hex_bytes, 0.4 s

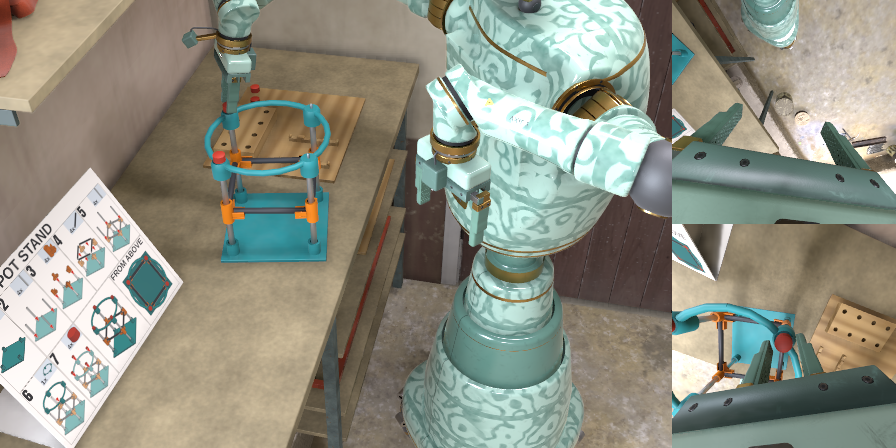R -252 959 1480, -17 98 -7, -34 1 94, 34. L 141 848 978, 0 100 0, 57 0 -82, 110. Base. Camera 1228, -2 66 75, 100 4 0

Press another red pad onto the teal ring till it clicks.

87D7FA775800800800B0D800800800800800800000800800800
